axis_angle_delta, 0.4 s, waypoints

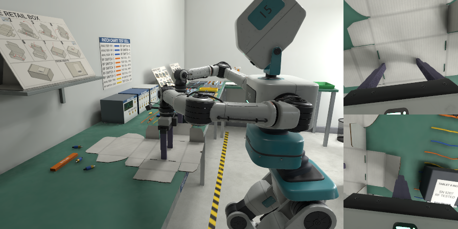R 461 -289 59, 1 6 -100, -11 -99 -6, 0. L 492 28 15, 1 0 -100, -9 -100 0, 110. Base. Camera 350 1033 461, 11 -96 -26, -99 -12 -1

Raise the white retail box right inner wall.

right position: 0.6 4.9 1.7; rotation: 0.99 -0.11 0.02 10.2
left position: 0.0 0.0 -0.8; rotation: -0.94 0.34 -0.05 0.6; gripper: 11.0
base: 0.0 0.0 0.0
